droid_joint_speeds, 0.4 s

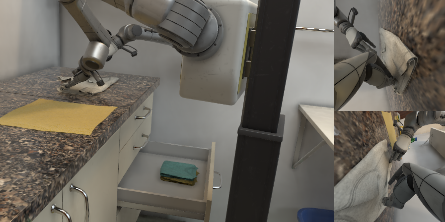R joints 35 70 -32 116 90 -45 -68, 656 -279 473, 64 10 -76, -10 99 4, 26, tips 14 22 134, 16 81 136, 7 47 80, -11 44 72. L joints 109 24 -112 108 -162 50 -124, 631 -86 438, 78 12 -62, -15 99 -1, 0, tips 17 -42 135, 18 -56 136, 7 -49 68, -11 -47 60. Torso joints 668. Base. Camera -152 1000 742, 31 -91 -28, -93 -35 8

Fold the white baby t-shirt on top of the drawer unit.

[0.46, -0.23, -0.17, -0.48, 0.28, -0.55, -0.09, 0.76, 0.000, 0.003, 0.000, 0.000, 0.000, 0.000, 0.000, 0.000, 0.000, 0.000, 0.000, 0.000, 0.00, 0.00, 0.00, 0.00, 0.00, 0.00, 0.00, 1.00, 0.000, 0.000, 0.000, 0.000, 0.000, 0.000, 0.000, 0.000, 0.000, 0.000, 0.000, 0.000, 0.000, 0.000, 0.000, 0.000]
